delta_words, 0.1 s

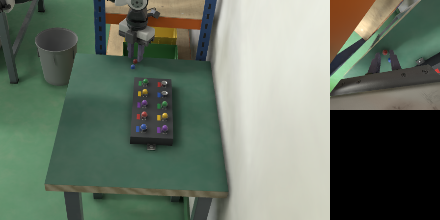R -29 872 1173, 0 100 0, 87 0 -49, 25. Camera 1701, 6 69 72, 100 -8 0

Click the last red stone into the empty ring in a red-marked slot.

R down 8
